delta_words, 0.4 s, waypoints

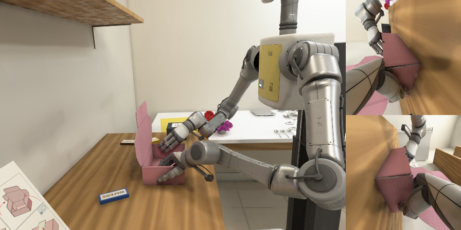R -60 442 1076, -79 61 -7, -15 -30 -94, 5, tips 17 40 132, 23 59 132, 6 65 133, -11 69 132. L -69 461 843, -79 61 -3, 2 -2 -100, 4, tips 17 -39 134, 24 -59 134, 6 -60 134, -11 -60 131. Base. Camera 489, -1 25 97, 100 5 0

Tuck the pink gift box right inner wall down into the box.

R left 3 down 1 near 1 tipaway 2 tipright 1 close 5t501527488i500492497m500494497r500490497 L right 1 down 3 away 2 tipaway 1 cw 2 tipleft 1 close 4t500470487i499508497m500508496r500502499 B500500500
